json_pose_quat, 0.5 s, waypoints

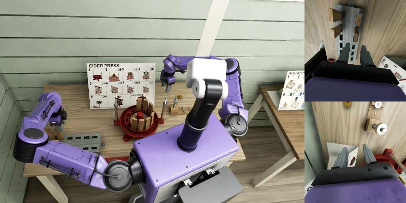R 580 -259 164, 0 0 -100, -100 0 0, 45. L 537 392 165, -1 0 -100, 93 -37 -1, 34. Base. Camera -198 320 1198, 53 -34 -78, -43 -90 9
{"right": {"position": [0.580, -0.259, 0.164], "rotation": [0.001, 0.707, -0.708, 0.002], "gripper": 0.045}, "left": {"position": [0.537, 0.392, 0.165], "rotation": [0.001, -0.826, -0.563, 0.004], "gripper": 0.034}, "base": [0.000, 0.000, 0.000]}

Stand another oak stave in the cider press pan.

{"right": {"position": [0.580, -0.259, 0.163], "rotation": [0.001, 0.707, -0.708, 0.001]}, "left": {"position": [0.546, 0.417, 0.122], "rotation": [0.000, -0.816, -0.578, 0.000]}}
